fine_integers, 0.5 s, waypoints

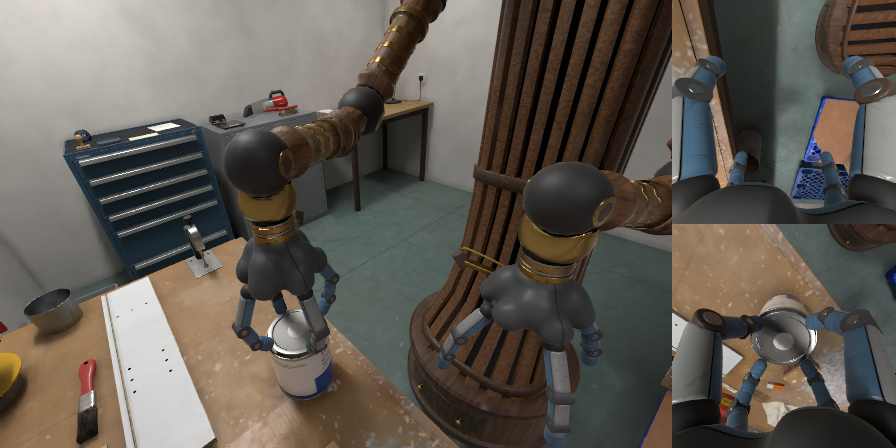R 761 -15 139, 0 0 -100, 0 100 0, 84, tips 0 -51 178, 54 0 178, -1 52 178, -53 -1 178. L 516 239 84, -1 0 -100, -65 -76 1, 195, tips 0 110 179, 110 0 179, 0 -110 179, -110 0 179. Camera 900 334 537, -49 -71 -50, -79 61 -9
76112,-1486,13905,-19,-31405,62,8370,0,-5113,17766,5408,-43,17833,-61,5217,17806,-5277,-79,17795,51558,23928,8389,29452,-10858,-176,19540,0,10976,17882,10985,0,17878,0,-10983,17879,-10985,0,17878

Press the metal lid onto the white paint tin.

76010,-1510,12556,-16,-31432,37,6881,0,-4417,17567,3965,41,17486,-21,3951,17467,-3953,40,17467,51491,23917,8427,29460,-10861,-182,19540,0,10979,17881,10987,0,17877,0,-10987,17877,-10987,0,17877
